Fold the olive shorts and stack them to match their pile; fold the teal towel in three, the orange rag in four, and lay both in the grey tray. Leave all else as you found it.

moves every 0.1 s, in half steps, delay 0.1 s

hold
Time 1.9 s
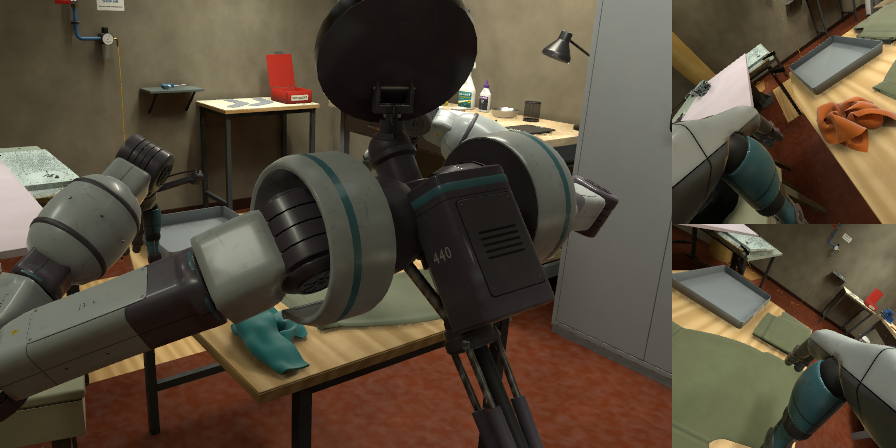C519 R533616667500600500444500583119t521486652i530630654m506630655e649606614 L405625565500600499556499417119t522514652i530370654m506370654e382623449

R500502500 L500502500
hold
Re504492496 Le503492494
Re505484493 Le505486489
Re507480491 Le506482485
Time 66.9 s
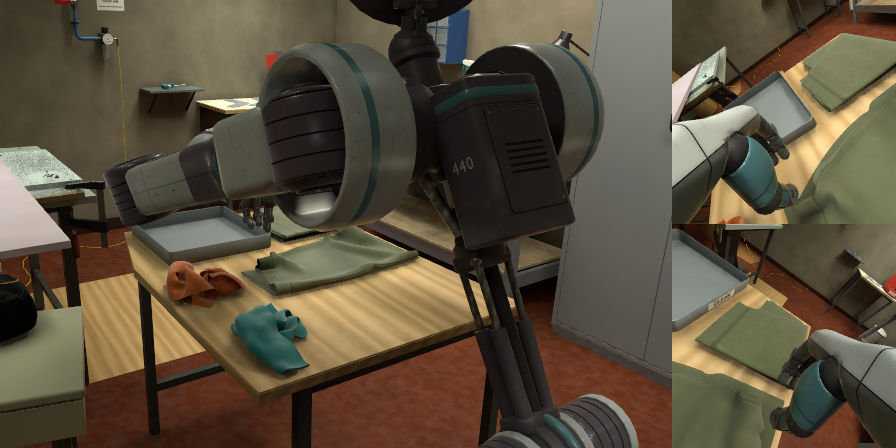C519 R521633722506599490444512582040t521528653i530588655m506588655e614565629 L455634657506599490556489418040t521472653i530412654m506411654e416581537

R562488515502502502500 L479484456e462492462
R560492514502500502500 L479486456502500502500e466494463
R555494510502500502500 L483490458
R549498507 L486496463
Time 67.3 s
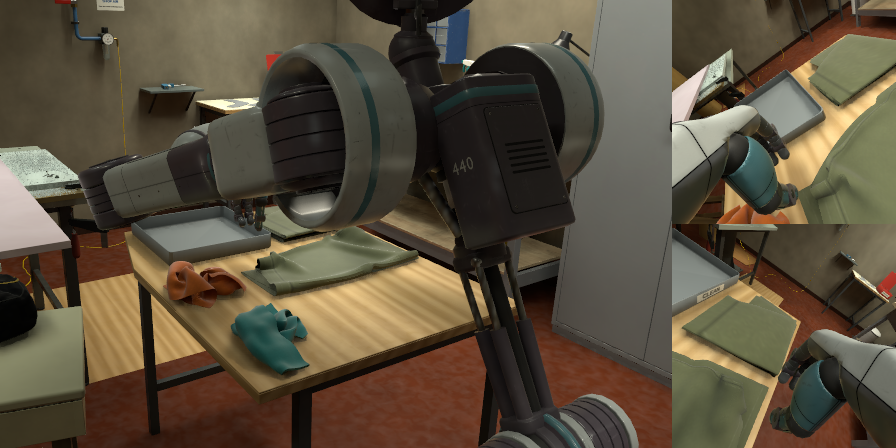C519 R533630725505600492444510582040t521528653i530588655m506588655e623563626 L451631648505600493556492418040t521472653i530412654m506411654e408580529

R528498503 L492498479
R510500503 L495500492
R500502500
R500502500500500500500
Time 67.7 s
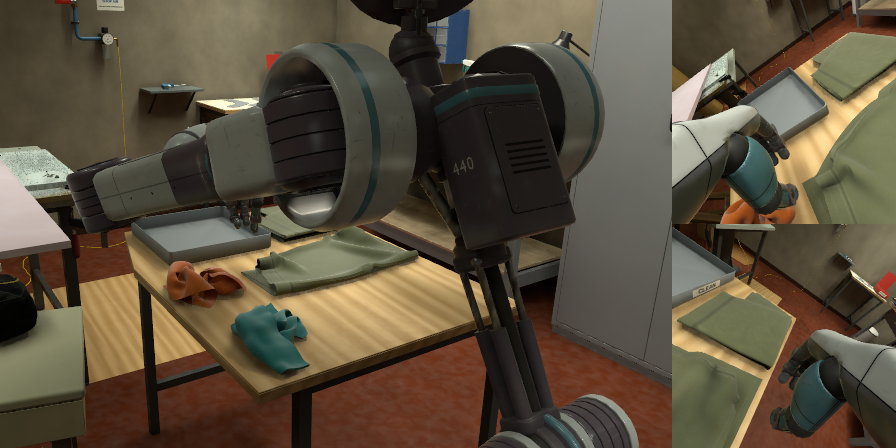C519 R539630726505600492444509582040t521528653i530588655m506588655e627563625 L449630644505600493556491418040t521472653i530412654m506411654e405580524

R500500498m500501500 L500498498t500502500i500498500m500498500
R495496490t500496500i500504500m500504500 L493494487t500506500i500494500m500495500
R490492483502500502500t501493500i500508500m500508500 L483490476502500502500t500509500i500491500m500492500
R487486475t501490500i500510500m500510500 L474488467t500511500i500490500m500490500
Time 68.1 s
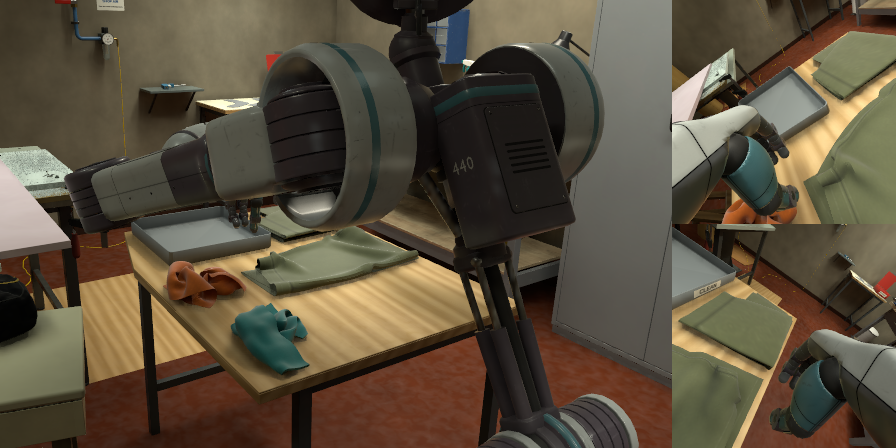C519 R538630725505600493444509582044t521526653i530590655m506590655e628563625 L448630642505600493556491418047t521476653i530408654m506408654e404580524

R485484471t500489500i500510500m500511500 L469486459t500511500i500489500m500489500
R483484470502500500500t500489500i500510500m500510500 L467484455502500500500t500511500i500489500m500489500e467488455
R482484466502500502500t500489500i500511500m500510500 L465484454502500502500t500511500i500489500m500489500
R482482464t500489500i500511500m500511500 L462480450t500511500i500490500m500489500
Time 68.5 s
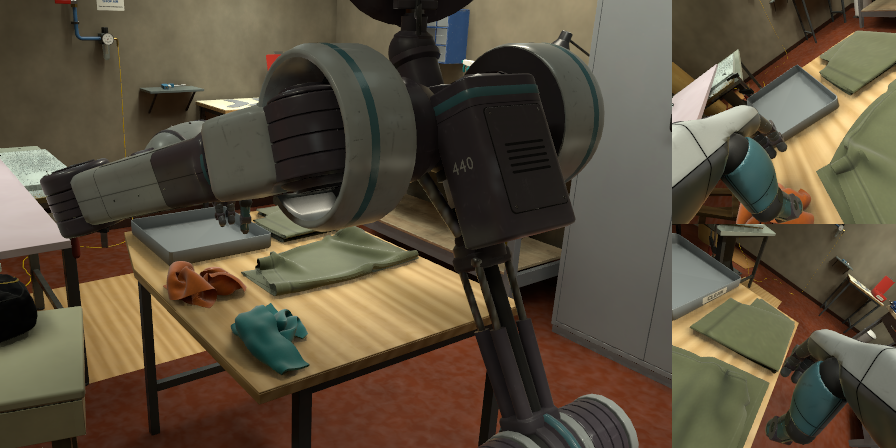C519 R535627719504600495444507583071t521512654i530604655m506604655e631562623 L442627634504600495556494418075t521490653i530394654m506394655e398579515

R482482462500500502500t500489500i500511500m500511500 L462480446500500500500t500511500i500490500m500489500
R480480462502500502500t500491500i500509500m500509500 L460480444502500502500
R478480460e514486497 L458482442e467484437
R477480458502500502500 L458478442e467480435
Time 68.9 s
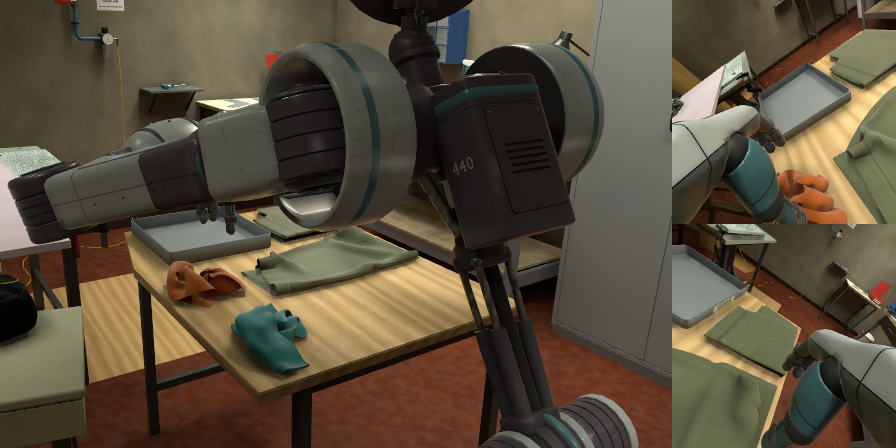C519 R530622711503600496444504583097t521499654i530617655m506617655e635561622 L433623622502600497556496417099t521502653i530383654m505382655e391578503

R478478460 L458478442502500500500e471482435
R480480460 L460480444502500502500e475484436
R480480462500500502500 L460482446e477484436
R480482464502500502500 L460482448500500502500e479484438
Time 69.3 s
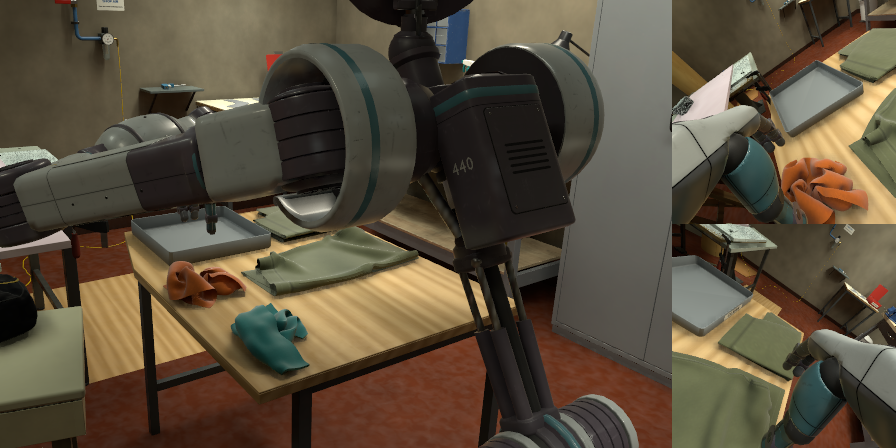C519 R526618702502600498444503583100t521498654i530618655m506618655e637558621 L425618610501600498556498417100t521502653i530382654m505382655e384574489

R480484466 L464484450e481484440
R482486468500498502500 L467482455502500500500
R485484471 L470484461
R487488475502500500500 L474488463500500500500
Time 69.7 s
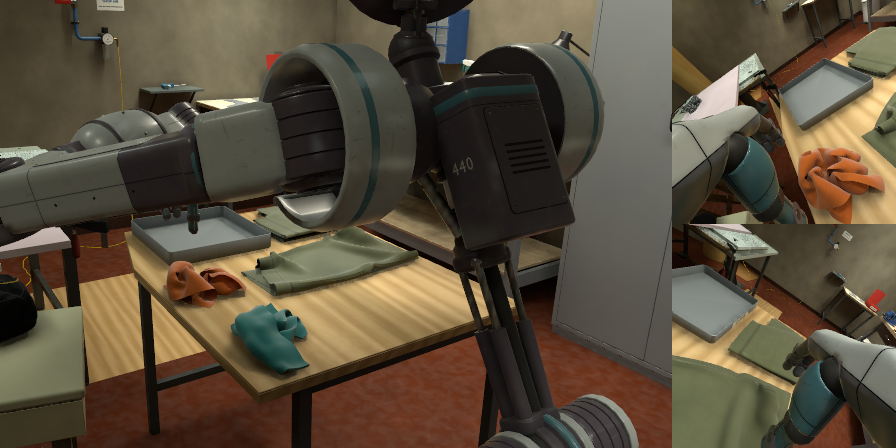C519 R522615696500600499444501583100t521498654i530618655m506618655e639557621 L417614600500600500556500417100t521502653i530382654m505382655e381571476

R488488479 L477490470500500502500
R493494489 L486494481
R498498496
hold
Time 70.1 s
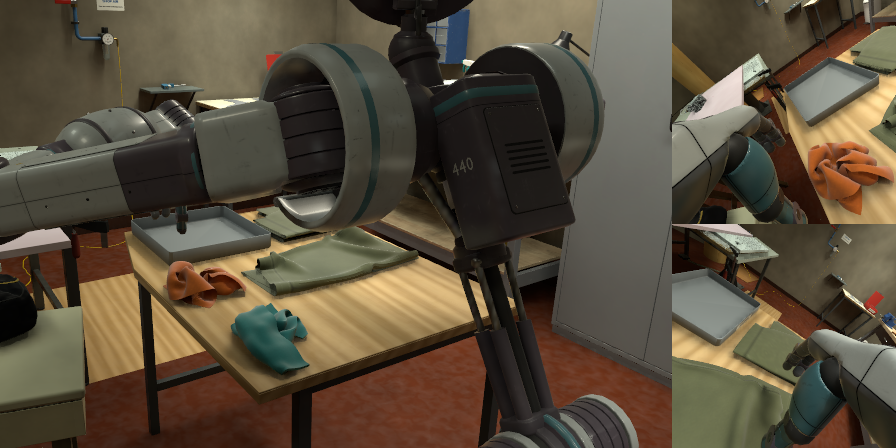C519 R520612692501600500444500583100t521498654i530618655m506618655e639557620 L413612595500600500556501417100t521502653i530382654m505382655e379569468

hold
hold
hold
R498500498498500502500
R491500495496500504500
